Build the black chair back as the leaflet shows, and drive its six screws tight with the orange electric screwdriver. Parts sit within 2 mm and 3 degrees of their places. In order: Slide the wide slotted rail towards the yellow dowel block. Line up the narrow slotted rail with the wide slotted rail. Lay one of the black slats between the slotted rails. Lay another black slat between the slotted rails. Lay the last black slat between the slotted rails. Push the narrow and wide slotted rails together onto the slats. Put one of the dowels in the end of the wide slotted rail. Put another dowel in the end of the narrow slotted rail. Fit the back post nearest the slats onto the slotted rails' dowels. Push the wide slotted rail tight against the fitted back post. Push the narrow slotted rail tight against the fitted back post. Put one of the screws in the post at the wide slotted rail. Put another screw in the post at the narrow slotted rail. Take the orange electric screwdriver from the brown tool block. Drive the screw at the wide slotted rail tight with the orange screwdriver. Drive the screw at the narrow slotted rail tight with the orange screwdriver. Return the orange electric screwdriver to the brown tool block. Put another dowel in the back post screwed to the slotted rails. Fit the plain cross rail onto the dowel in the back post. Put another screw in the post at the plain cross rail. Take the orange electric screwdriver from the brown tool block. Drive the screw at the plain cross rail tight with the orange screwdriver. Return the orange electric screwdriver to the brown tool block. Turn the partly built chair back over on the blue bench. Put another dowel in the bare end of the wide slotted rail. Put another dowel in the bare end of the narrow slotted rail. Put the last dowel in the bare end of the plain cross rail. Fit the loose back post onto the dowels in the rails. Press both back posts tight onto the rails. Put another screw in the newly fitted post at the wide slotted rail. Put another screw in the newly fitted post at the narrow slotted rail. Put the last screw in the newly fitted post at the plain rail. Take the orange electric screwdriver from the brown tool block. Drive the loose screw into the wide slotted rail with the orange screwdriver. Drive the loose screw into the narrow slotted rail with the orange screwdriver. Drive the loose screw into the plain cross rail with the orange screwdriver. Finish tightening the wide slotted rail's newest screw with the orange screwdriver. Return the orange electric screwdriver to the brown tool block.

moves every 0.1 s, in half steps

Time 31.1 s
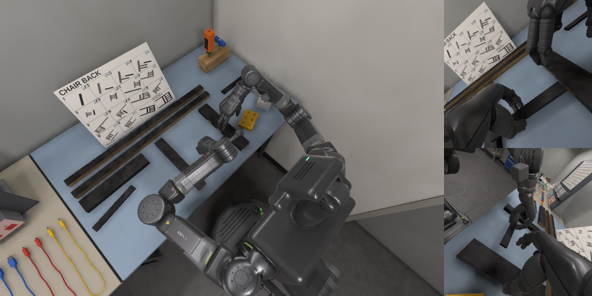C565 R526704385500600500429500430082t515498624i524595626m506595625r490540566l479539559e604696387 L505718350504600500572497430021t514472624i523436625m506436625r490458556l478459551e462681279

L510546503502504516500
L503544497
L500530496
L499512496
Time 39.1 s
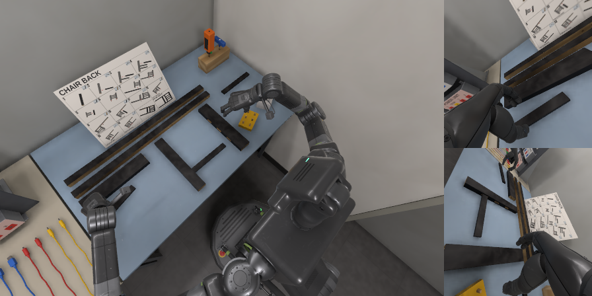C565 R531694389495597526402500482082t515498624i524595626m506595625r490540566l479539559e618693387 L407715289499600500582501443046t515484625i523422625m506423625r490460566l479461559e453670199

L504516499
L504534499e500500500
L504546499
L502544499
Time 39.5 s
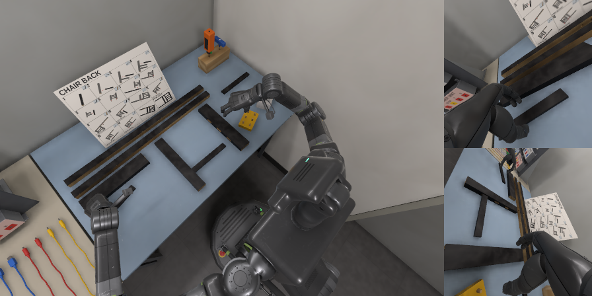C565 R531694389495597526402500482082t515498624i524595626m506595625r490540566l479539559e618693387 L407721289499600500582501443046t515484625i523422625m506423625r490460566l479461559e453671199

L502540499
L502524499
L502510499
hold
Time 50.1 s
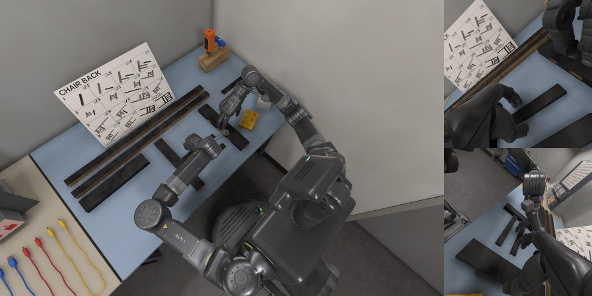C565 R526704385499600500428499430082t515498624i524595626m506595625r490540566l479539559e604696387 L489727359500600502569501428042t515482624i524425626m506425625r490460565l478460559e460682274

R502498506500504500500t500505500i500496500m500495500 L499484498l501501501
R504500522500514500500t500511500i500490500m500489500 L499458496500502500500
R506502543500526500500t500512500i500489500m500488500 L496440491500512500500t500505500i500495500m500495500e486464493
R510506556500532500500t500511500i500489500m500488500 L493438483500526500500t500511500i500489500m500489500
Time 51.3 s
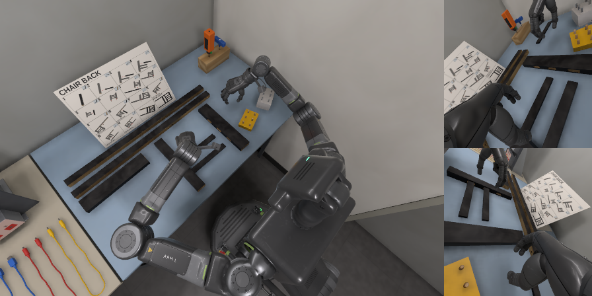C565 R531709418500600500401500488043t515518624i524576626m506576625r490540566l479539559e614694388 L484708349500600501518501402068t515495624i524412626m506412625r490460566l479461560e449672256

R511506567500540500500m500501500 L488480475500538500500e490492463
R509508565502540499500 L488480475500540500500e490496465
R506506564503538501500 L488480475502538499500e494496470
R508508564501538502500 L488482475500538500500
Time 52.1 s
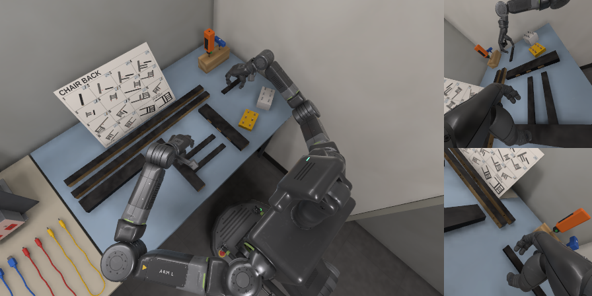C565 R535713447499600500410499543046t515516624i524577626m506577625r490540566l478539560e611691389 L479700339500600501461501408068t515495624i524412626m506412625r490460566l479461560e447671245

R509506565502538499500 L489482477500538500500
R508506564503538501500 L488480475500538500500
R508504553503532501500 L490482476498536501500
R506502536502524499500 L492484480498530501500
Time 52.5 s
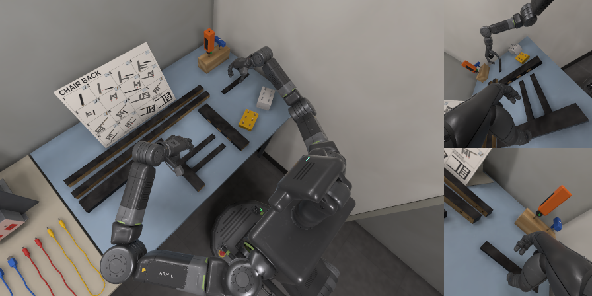C565 R537715460499600500424499565046t515516624i524577626m506577625r490540566l478539560e606689390 L477697335501600500438501422068t515495624i524412626m506412625r490460566l479461560e447671244

R502498521502514499500 L494486485500522500500
L496490489500514500500
L499496492500510500500
hold
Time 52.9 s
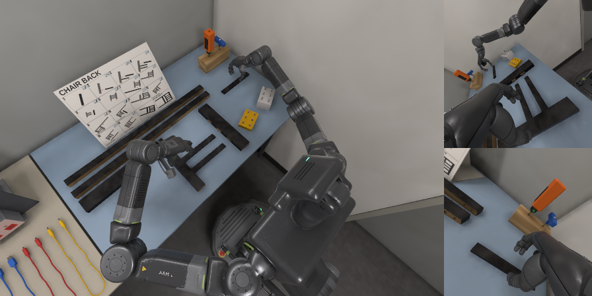C565 R538715463499600501429499570046t515516624i524577626m506577625r490540566l478539560e604688390 L476695333501600500429500430068t515495624i524412626m506412625r490460566l479461560e447671245

hold
L499498498
hold
R501506497
R501524497
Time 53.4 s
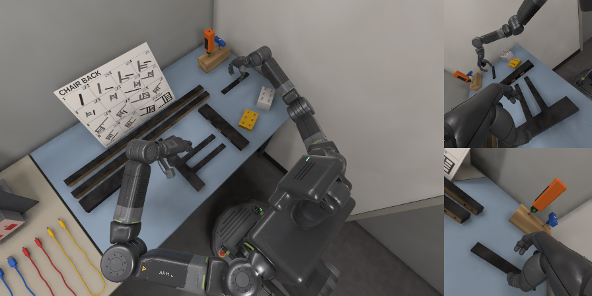C565 R538715463499600501428499570046t515516624i524577626m506577625r490540566l478539560e605689390 L476695333501600500428500430068t515495624i524412626m506412625r490460566l479461560e447671245

R499540498
R499548498
R499542498
R501530497
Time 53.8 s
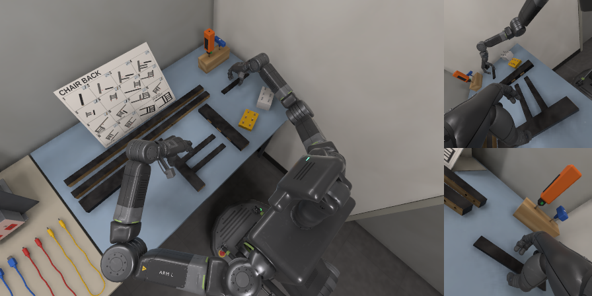C565 R538726464499600501428499570046t515516624i524577626m506577625r490540566l478539560e605692388 L476695333501600500428500430068t515495624i524412626m506412625r490460566l479461560e447671245

R500516496
hold
hold
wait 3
R499498498
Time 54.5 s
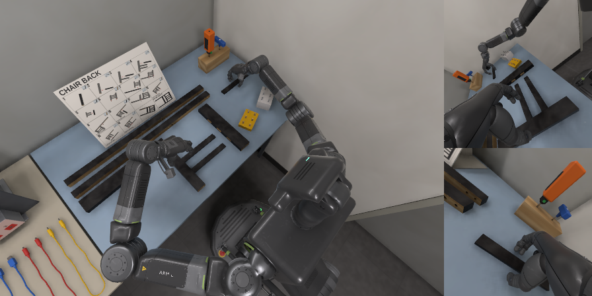C565 R538728463499600501428499570046t515516624i524577626m506577625r490540566l478539560e605694388 L476695333501600500428500430068t515495624i524412626m506412625r490460566l479461560e447671245

hold
R501500497
Rt500503500i500497500m500497500
Rt500505500i500495500m500495500
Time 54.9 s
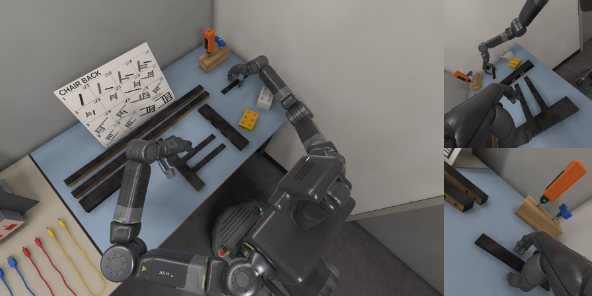C565 R538728463499600501428499570045t515516624i524577626m506577625r490540566l478539560e605694388 L476695333501600500428500430068t515495624i524412626m506412625r490460566l479461560e447671245

Rt500505500i500494500m500495500
Rt500504500i500494500m500495500
Rt500504500i500494500m500495500
Rt500504500i500494500m500495500
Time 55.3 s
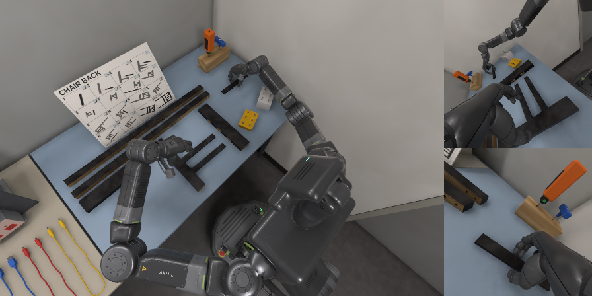C565 R538728463499600501428499570033t515522624i524569626m506570625r490540566l478539560e605694388 L476695333501600500428500430068t515495624i524412626m506412625r490460566l479461560e447671245

Rt500504500i500494500m500495500
Rt500504500i500494500m500495500
Rt499504500i500494500m500495500
Rt499500500i500499500m500495500
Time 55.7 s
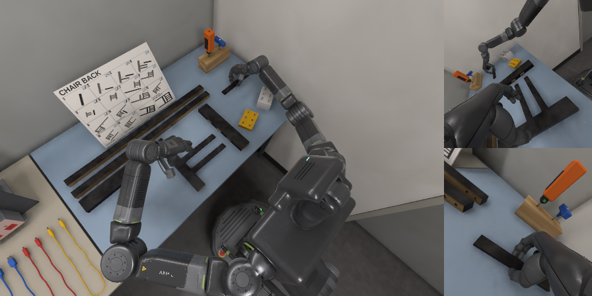C565 R538728463499600501428499570024t515525625i524563626m506564625r490540566l478539560e605694388 L476695333501600500428500430068t515495624i524412626m506412625r490460566l479461560e447671245

R499498498m500495500
R499500498t500506499i499496499m500499499r500500499
Rt501513497i499493498m500498498r500500497l501500498
R501502497t502517496i499492498m500496498
Rm500495498r500500497l501501497
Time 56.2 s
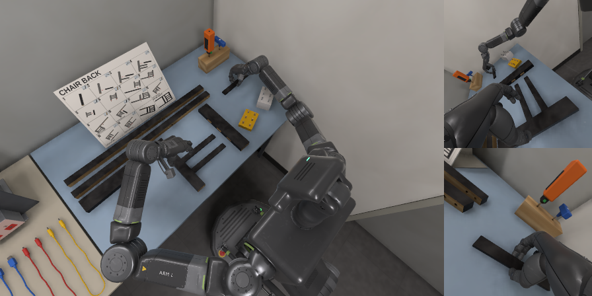C565 R538728464499600501428499570022t515526624i524562626m506563625r490540564l479539558e605694388 L476695333501600500428500430068t515495624i524412626m506412625r490460566l479461560e447671245

Rt502514497i499492498r500500497l501500497
R499500498m499494498r500500497
Rr500500497l500500498
Rr500500497l500500498
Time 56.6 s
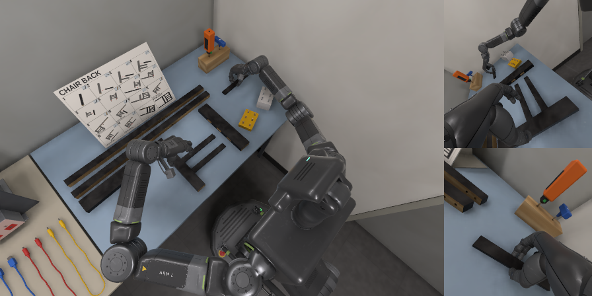C565 R538728464499600501428499570021t515525624i524561626m506562625r490540561l479539555e605694388 L476695333501600500428500430068t515495624i524412626m506412625r490460566l479461560e447671245

R501496497 L499496496500498500500
R501474497m500495498r500501497l500501498 L490496485501490504500
R497446493 L477496468503482507500
R484430472 L463496455506474510500e494488436
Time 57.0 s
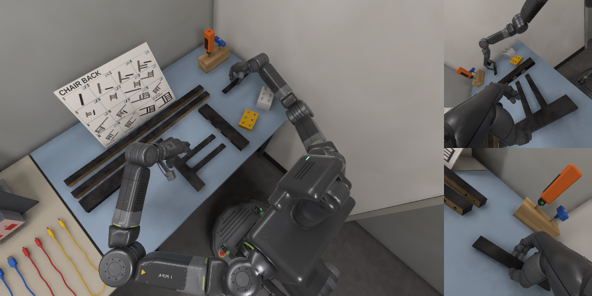C565 R537723463499600501428499570021t515526624i524562626m506562625r491541558l479540553e605692389 L473695330498600501433499426068t515495624i524412626m506412625r490460566l479461560e446670241

R467434444r499501499l500501498 L455496447507468512500
R452460422 L452496444507466512500
R445486410 L453496446507466512500
R442502407i498492497r500501499l500501499 L453496446505466513500
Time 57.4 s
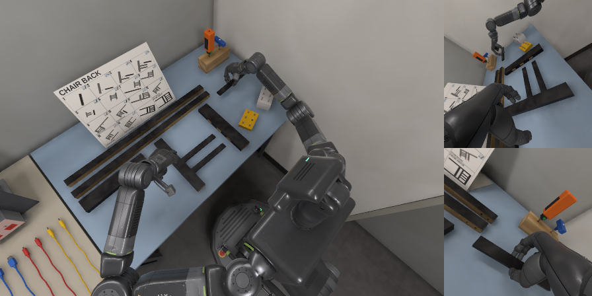C565 R528715449499600502429498570021t515526624i524562626m506562625r490542557l478541551e605694388 L463695320489599504453498412068t515495624i524412626m506412625r490460566l479461560e446668224

R440502403498500501500 L453496446505466513500
R443500404 L453496448507468512500
R440502403 L456496449507468512500
R442502407 L467496461504476509500
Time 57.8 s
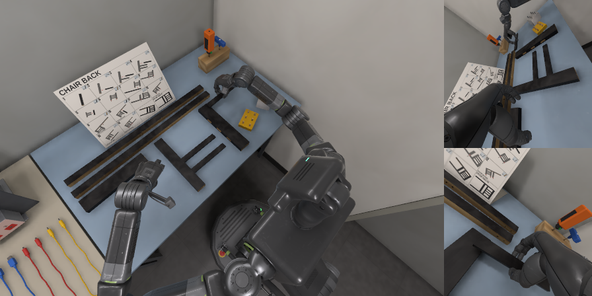C565 R515716429499600501429498570021t515526624i523562626m506562625r490542556l478542551e601699386 L452694309478598505476500403068t515495624i524412626m506412625r490460566l479461560e449667209

R442502407e459512488 L479496474503484507500
R441502405 L489498487501492504500
R441500405
R443502404497502499500
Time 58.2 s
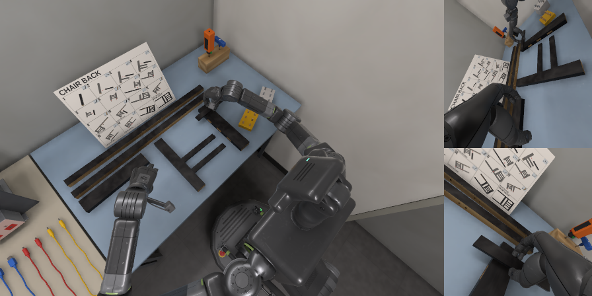C565 R502717410499600501429498570021t515526624i523562626m506562625r490542556l478542551e591702383 L449694305475597505483500401068t515495624i524412626m506412625r490460566l479461560e450667205

R443500406
R442500407500500500500
R442500407
R443500406
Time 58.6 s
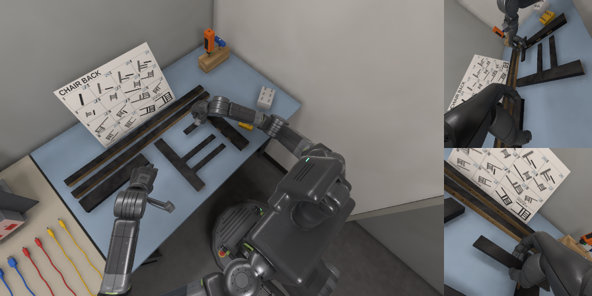C565 R489717390499600501429499571021t515526624i523562626m506562625r490542556l478542551e578705377 L449694305475597505483500401068t515495624i524412626m506412625r490460566l479461560e450667205

R448502413e441502470
R457516431e455504473
R474530456
R487536479
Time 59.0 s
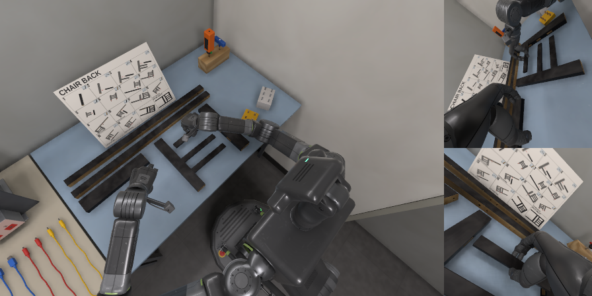C565 R480721376500600501429499571021t515526624i523562626m506562625r490542556l478542551e569706371 L448694305475597505483500401068t515495624i524412626m506412625r490460566l479461560e450667205

R497534493
R501520497
R502506499
hold
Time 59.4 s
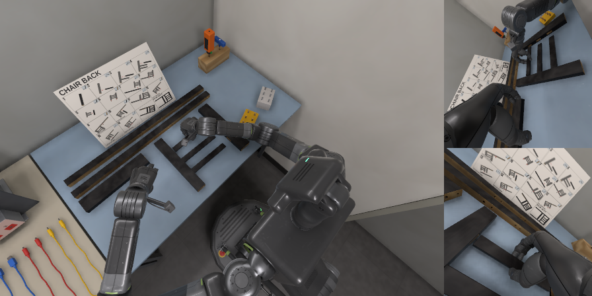C565 R479726375499600501429499571021t515526624i523562626m506562625r490542556l478542551e569708370 L449694305475597505483500401068t515495624i524412626m506412625r490460566l479461560e450667205

hold
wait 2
R505498502 L505498502
hold
L505498502
